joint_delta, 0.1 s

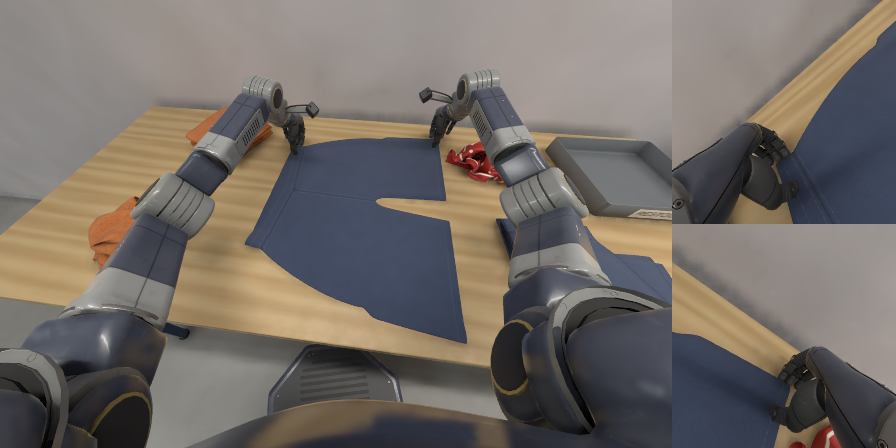R joints 32 81 -58 35 49 -63 15, 731 -399 841, 0 0 -100, 96 -29 0, 35, tips 15 22 124, 21 72 125, 4 72 126, -12 73 122, -28 75 109. L joints 2 80 -56 33 50 -63 10, 740 52 840, 0 0 -100, -96 29 0, 35, tips 15 -21 124, 21 -71 125, 4 -72 125, -12 -73 122, -28 -75 109. Torso joints 432. Base. Head -6 54. Camera 107 -8 1283, 58 -6 -82, -10 -99 0

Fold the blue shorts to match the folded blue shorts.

R501499500502499500501501t500500500i500500500r500500500l500500500 L501496500500498503500501t500500500i500500500m500500500r500500500l500500500 B500500500 E500500
